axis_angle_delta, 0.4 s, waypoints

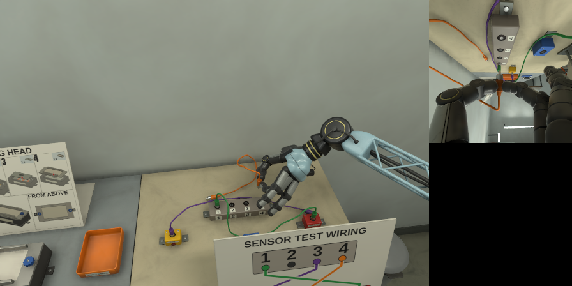R 730 48 988, -10 78 -62, -100 -9 4, 6, tips 0 -17 159, 30 94 177, 0 12 161, -30 95 176. Base. Camera 169 183 1719, 72 1 -69, -3 -100 -4

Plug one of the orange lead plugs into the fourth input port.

position: -0.5 -0.1 -3.5; rotation: -0.98 0.18 -0.10 0.4; gripper: 0.0; thumb: 0.0 1.7 -1.2; index: 0.0 -0.2 0.0; middle: 0.0 -2.6 -1.9; ring: 0.0 -0.2 0.1
base: 0.0 0.0 0.0
